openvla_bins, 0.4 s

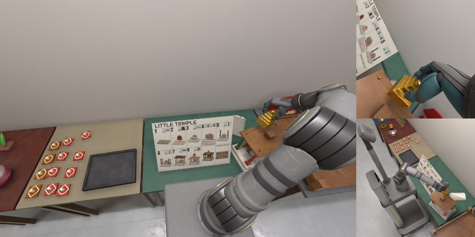R 409 -18 639, 0 62 79, -52 -67 53, 31, tips 13 15 104, 17 59 105, 3 59 105. Base. Camera 789, 0 -63 -78

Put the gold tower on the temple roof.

146 154 125 127 145 146 51 128 128 128 128 128 128 128 128 128 128 128 128
